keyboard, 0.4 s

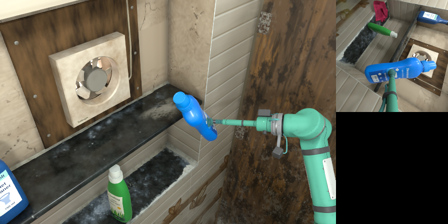R 134 603 713, -88 27 39, -43 -80 -41, 0. Camera 1009, 0 62 78, 100 -1 0

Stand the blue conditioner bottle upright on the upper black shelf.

> a11 r59 w15 k4 e6 j14
